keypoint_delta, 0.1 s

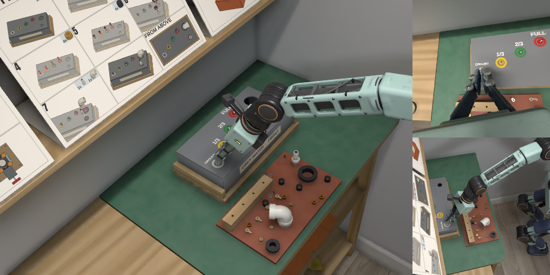R -50 936 846, -46 85 26, 49 0 87, 5. Base. Camera 1871, -7 71 70, 100 10 0

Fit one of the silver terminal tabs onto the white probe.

R500501500502500504498500496
